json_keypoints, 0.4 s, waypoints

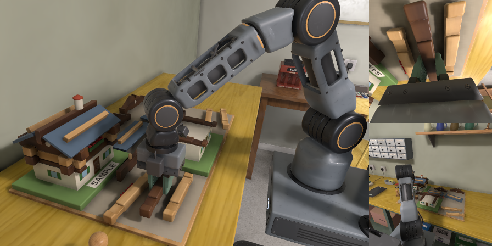R 436 271 897, 0 0 -100, -100 -4 0, 22. Base. Camera 254 710 1289, 26 -86 -44, -95 -32 6
{"arm": {"points": [436.0, 270.8, 1016.9, 457.5, 271.6, 897.0, 415.4, 269.8, 896.8]}, "base": [0.0, 0.0, 0.000]}

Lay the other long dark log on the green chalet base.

{"arm": {"points": [426.9, 213.5, 1100.1, 437.0, 214.0, 980.1, 416.8, 213.4, 980.1]}}
